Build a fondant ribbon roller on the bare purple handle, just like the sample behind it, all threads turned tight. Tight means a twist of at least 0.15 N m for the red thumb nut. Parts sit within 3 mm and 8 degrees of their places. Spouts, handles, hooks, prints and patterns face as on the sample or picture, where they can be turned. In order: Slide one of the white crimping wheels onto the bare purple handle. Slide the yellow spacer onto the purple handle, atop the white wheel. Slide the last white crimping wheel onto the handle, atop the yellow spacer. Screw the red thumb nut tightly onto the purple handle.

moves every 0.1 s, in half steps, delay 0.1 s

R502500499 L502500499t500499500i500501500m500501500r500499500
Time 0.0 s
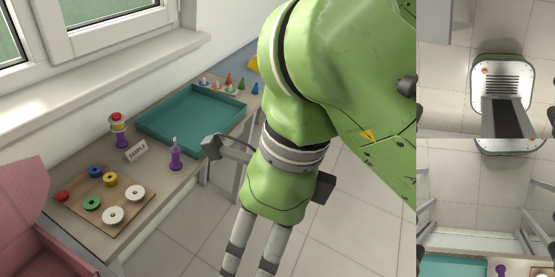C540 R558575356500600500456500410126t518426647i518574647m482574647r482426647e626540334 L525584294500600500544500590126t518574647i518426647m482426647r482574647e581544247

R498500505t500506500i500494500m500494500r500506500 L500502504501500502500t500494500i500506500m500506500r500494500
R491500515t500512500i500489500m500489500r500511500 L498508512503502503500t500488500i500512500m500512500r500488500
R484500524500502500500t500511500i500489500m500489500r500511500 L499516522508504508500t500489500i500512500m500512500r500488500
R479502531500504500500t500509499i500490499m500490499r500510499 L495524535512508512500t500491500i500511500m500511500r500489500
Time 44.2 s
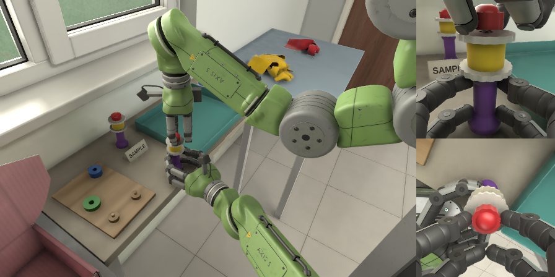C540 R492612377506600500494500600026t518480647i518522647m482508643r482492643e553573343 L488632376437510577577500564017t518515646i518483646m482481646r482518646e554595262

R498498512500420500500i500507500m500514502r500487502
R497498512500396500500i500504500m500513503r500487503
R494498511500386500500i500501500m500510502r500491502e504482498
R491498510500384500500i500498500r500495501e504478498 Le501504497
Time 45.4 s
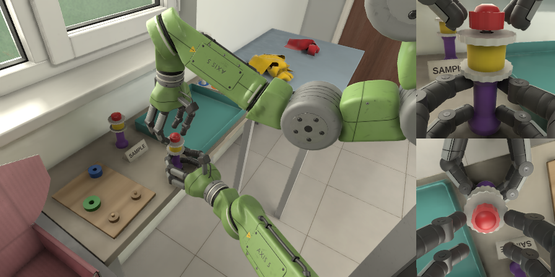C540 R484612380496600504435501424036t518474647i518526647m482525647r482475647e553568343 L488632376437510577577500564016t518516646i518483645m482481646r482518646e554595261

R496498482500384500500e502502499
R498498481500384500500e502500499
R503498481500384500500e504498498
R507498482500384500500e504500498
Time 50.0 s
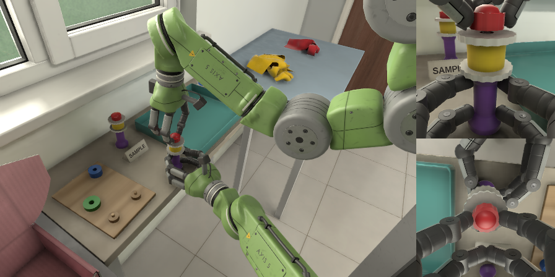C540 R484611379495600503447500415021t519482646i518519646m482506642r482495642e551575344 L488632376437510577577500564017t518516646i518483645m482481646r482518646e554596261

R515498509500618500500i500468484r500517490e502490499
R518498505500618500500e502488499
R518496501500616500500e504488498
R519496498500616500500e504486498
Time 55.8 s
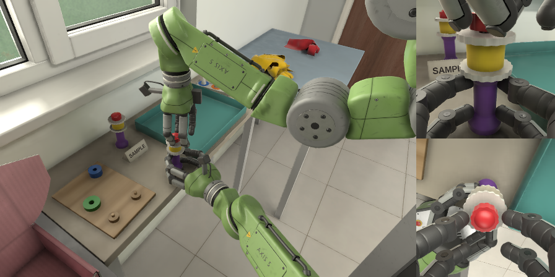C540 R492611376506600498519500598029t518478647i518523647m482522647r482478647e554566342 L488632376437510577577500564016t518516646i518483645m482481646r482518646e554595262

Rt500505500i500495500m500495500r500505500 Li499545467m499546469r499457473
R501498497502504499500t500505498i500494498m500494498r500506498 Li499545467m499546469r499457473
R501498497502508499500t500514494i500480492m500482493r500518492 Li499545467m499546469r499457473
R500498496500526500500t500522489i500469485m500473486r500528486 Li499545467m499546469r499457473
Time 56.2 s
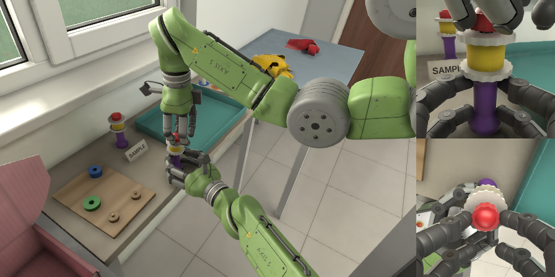C540 R492611376506600499522500598023t518481647i518520647m482516645r482485646e555566342 L488632376437510577577500564016t518516646i518483645m482481646r482518646e554595262

R499498492500550500500t500523489i500468484m500476487r500525487 Li499545467m499546469r499457473
R495498489501580502500t500524489i500468484m500483491r500517491 Li499545467m499546469r499457473
R492498486501604502500t500522490i500469485m500484492r500515492 Li499545467m499546469r499457473
R490498487500614500500t500521491i500470486m500485493r500514493e498512501 Li499545467m499546469r499457473
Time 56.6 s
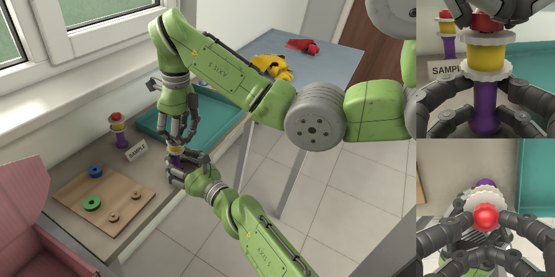C540 R491611374504600496562500578020t518483646i518519646m482506641r482495641e554569342 L488632376437510577577500564017t518516646i518483645m482481646r482518646e554595262

R487498490500618500500i500471487m500486494r500513494e498502501 Li499545467m499546469r499457473
R486498493500618500500t500520492i500472488m500487494r500512494e500502500 Li499545467m499546469r499457473
R486498497501618502500t500519492i500474488m500489494r500511494e500502500 Li499545467m499546469r499457473
R487498499501616502500t500517493i500475489m500490495r500510495e500504500 Li499545467m499546469r499457473
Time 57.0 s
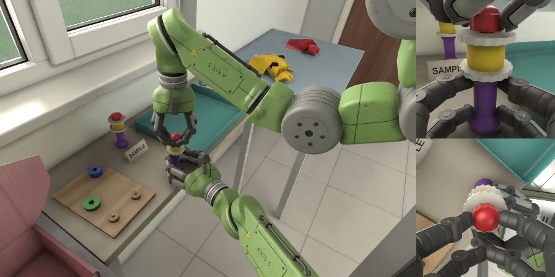C540 R487611372499600494600500493021t518482646i518519646m482506642r482495642e553570342 L488632376437510577577500564016t518516646i518483645m482481646r482518646e554595262

R486498504500618500500t500516494i500477491m500492497r500508497e496508502 Li499545467m499546469r499457473
R488498507500618500500t501515494i500479491m500493497r500507497e495510502 Li499545467m499546469r499457473
R489498509500618500500t501514495i500480492m500494497r500506498e495516502 Li499545467m499546469r499457473
R494498511500618500500t500513495i500481493m500495498r500505498e495518502 Li499545467m499546469r499457473e501502497
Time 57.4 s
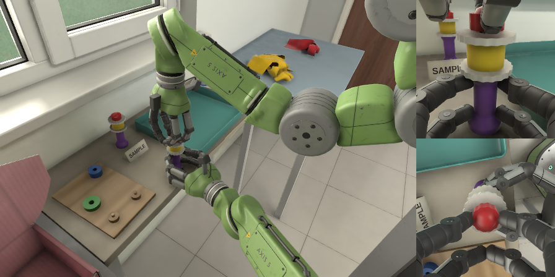C540 R484611374495600496568501426021t518482646i518519646m482506643r482494642e553572343 L488632376437510577577500564016t518516646i518483645m482481646r482518646e554595261

R497498512501618502500i500482493m500497498r500504498e495514502 Li499545467m499546469r499457473
R500498515501616502500t500512496i500483494m500498499r500503499e496510502 Li499545468m499546469r499457473e500498500
R502498514498618501500t500511496i500484494m500498499r500502499e495508502 Li499545468m499546469r499457473
R506498515498618501500e496504502 Li499545467m499546469r499457473
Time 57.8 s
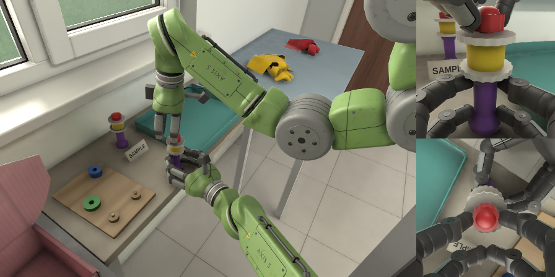C540 R483611377493600502488501401021t518482647i518519647m482507643r482494642e552575343 L488632376437510577577500564016t518516646i518483645m482481646r482518646e554596261

R510498513500618500500m500498499e498498501 Li499545467m499546469r499457473
R513498510500616500500i500485494r500502499e502494499 Li499545467m499546469r499457473
R514498507500616500500e502492499 Li499545467m499546469r499457473
R518498505500618500500e504490498 Li499545467m499546469r499457473
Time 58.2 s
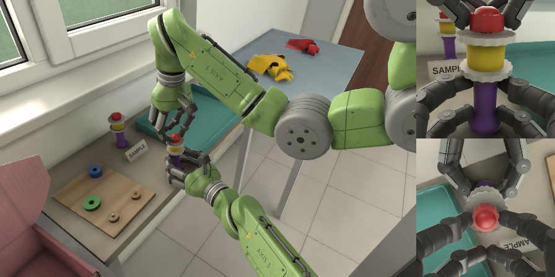C540 R485611380497600506416500445022t518482647i518519647m482507643r482494643e552575343 L488632376437510577577500564016t518516646i518483645m482481646r482518646e554596261

R518498501500618500500i499484494m500497499r500503499e504486498 Li499545467m499546469r499457473
R517498499500618500500e505486498 Li499545467m499546469r499457473
R517498495500618500500t501512496i499483494e505484498 Li499545467m499546469r499457473e500502500
R516498491501618502500e505484498 Li499545467m499546469r499457473
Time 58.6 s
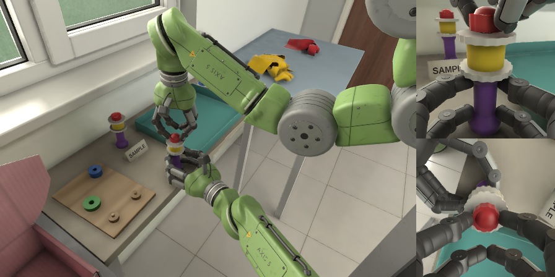C540 R489611381502600506404500529022t518482647i518519646m482507643r482494643e552573343 L488632376437510577577500564016t518516646i518483645m482481646r482518646e554594262

R514498487501616502500e504494498 Li499545467m499546469r499457473
R511498486500618500500t500511496i499484495r500502499 Li499545467m499546469r499457473
R509498485500614500500i499486495m500499499r500501499 Li499545467m499546469r499457473
R505498487500592500500t500510497r500499500 Li499545467m499546469r499457473
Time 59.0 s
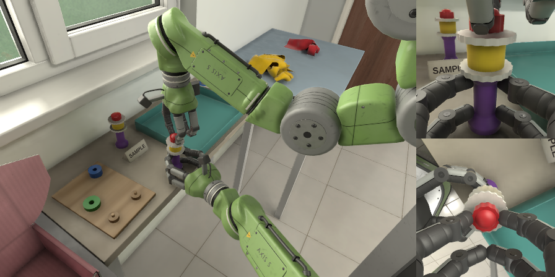C540 R491611378506600503460500592022t519482647i518519647m482507643r482494643e553571343 L488632376437510577577500564016t518516646i518483645m482481646r482518646e554595261

R504498489500566500500t500509497i499487496m500501500 Li499545467m499546469r499457473
R503498492500536500500t500510497m500499500 Li499545467m499546469r499457473
Ri499486495r500501500 Li499545467m499546469r499457473
Rt500511496r500502499 Li499545467m499546469r499457473
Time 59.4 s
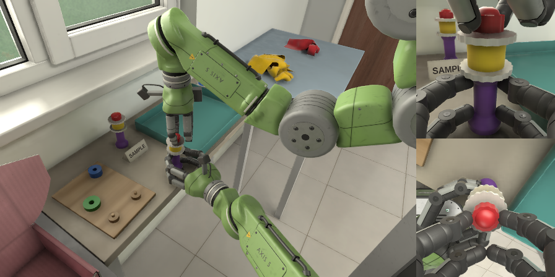C540 R492611377507600500500500600022t519482647i518519647m482508643r482493643e553573343 L488632376437510577577500564016t518516646i518483645m482481646r482518646e554595261

Rr500501500 Li499545467m499546469r499457473
Rt500507498i500490497m500501500 Li499545467m499546469r499457473
R502498499501498502500t500502499i500497499m500500499r500500501 Li499545467m499546469r499457473
R502498499501494502500t500499500i500501500m500501500r500499500 Li499545467m499546469r499457473
R502498499500492500500t500499500i500501500m500501500r500498500 Li499545467m499546469r499457473
